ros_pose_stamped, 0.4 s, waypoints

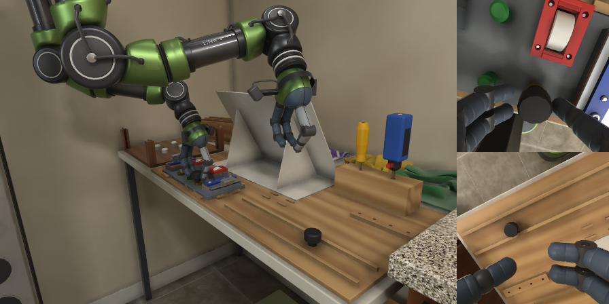R 415 -418 197, 0 0 -100, 35 94 0, 28, tips 0 -23 130, 12 22 131, -12 22 131. L 388 -62 59, -1 2 -100, 20 -98 -2, 37, tips 0 28 146, 12 -27 146, -12 -27 147. Base. Camera -18 -831 366, 54 80 -28, 82 -57 -5
right_pose: {position: {x: 0.4147, y: -0.4183, z: 0.1974}, orientation: {x: 0.176, y: 0.984, z: -0.002, w: 0.000}}
right_gripper: {position: 0.0277}
right_thumb: {thumb_x: 0.0000, thumb_y: -0.0232, thumb_z: 0.1296}
right_index: {index_x: 0.0115, index_y: 0.0216, index_z: 0.1307}
right_middle: {middle_x: -0.0115, middle_y: 0.0216, middle_z: 0.1307}
left_pose: {position: {x: 0.3878, y: -0.0622, z: 0.0586}, orientation: {x: -0.995, y: -0.098, z: 0.003, w: 0.009}}
left_gripper: {position: 0.0373}
left_thumb: {thumb_x: 0.0000, thumb_y: 0.0277, thumb_z: 0.1458}
left_index: {index_x: 0.0115, index_y: -0.0267, index_z: 0.1464}
left_middle: {middle_x: -0.0115, middle_y: -0.0268, middle_z: 0.1465}
base: {forward: 0.0000, left: 0.0000, turn_left: 0.000}

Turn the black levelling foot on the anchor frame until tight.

right_pose: {position: {x: 0.4149, y: -0.4184, z: 0.1973}, orientation: {x: 0.176, y: 0.984, z: -0.002, w: 0.000}}
right_gripper: {position: 0.0275}
right_thumb: {thumb_x: 0.0000, thumb_y: -0.0227, thumb_z: 0.1295}
right_index: {index_x: 0.0115, index_y: 0.0216, index_z: 0.1306}
right_middle: {middle_x: -0.0115, middle_y: 0.0217, middle_z: 0.1307}
left_pose: {position: {x: 0.3883, y: -0.0638, z: 0.0592}, orientation: {x: -0.960, y: -0.281, z: 0.001, w: 0.001}}
left_gripper: {position: 0.0369}
left_thumb: {thumb_x: 0.0000, thumb_y: 0.0276, thumb_z: 0.1459}
left_index: {index_x: 0.0115, index_y: -0.0268, index_z: 0.1463}
left_middle: {middle_x: -0.0115, middle_y: -0.0269, middle_z: 0.1465}
base: {forward: 0.0000, left: -0.0001, turn_left: 0.000}
